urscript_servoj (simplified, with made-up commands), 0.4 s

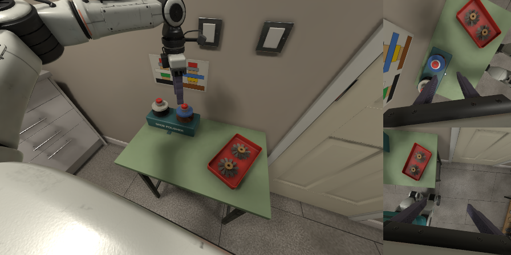R joints 142 67 -104 115 -56 112 -128, 319 -312 374, 0 0 -100, 0 -100 0, 128. L joints 111 39 -105 79 106 -92 -15, 537 248 248, 1 0 -100, -81 -59 -1, 61. Torso joints 338. Base. Head 22 48. Camera 143 30 546, 63 25 -74, 38 -93 0
right: servoj([2.4802, 1.1690, -1.8134, 2.0081, -0.9804, 1.9541, -2.2294])
right: rq_move(0)
left: servoj([1.9418, 0.6743, -1.8286, 1.3838, 1.8454, -1.5981, -0.2638])
left: rq_move(134)
set_torso([0.338])
set_base([0.000, 0.000, 0.0000])
set_head([0.3874, 0.8306])

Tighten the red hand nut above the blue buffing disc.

right: servoj([2.4806, 1.1691, -1.8132, 2.0090, -0.9808, 1.9539, -2.2287])
left: servoj([1.9663, 0.6963, -1.8428, 1.4312, 1.8650, -1.6011, -0.0987])
set_base([0.000, 0.000, 0.0001])
